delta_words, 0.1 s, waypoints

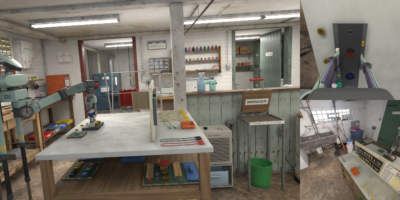R -494 343 1884, 0 100 0, 100 0 -3, 41. Base. Camera 1316, -1 13 99, 100 6 0

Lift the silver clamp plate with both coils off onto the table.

R up 7 tipaway 0 close 8
